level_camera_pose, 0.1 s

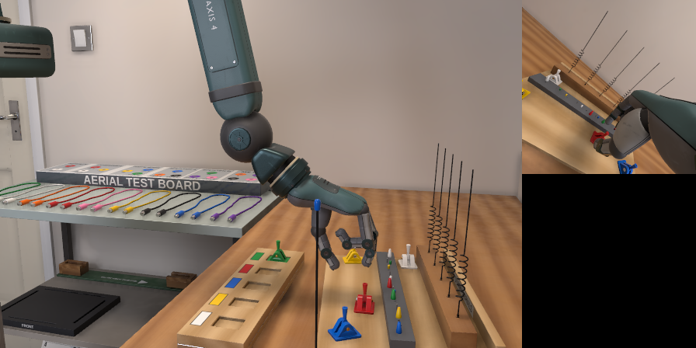R 128 268 714, 19 98 -1, 94 -18 -28, 18, tips 15 23 124, 15 70 125, 6 43 74. Base. Camera 342, 0 19 98, 100 1 0
R532567428519598499594482472018t500500500i500500500m500500500 B500500500

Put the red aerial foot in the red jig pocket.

R536569422521598494594478475018i500499500
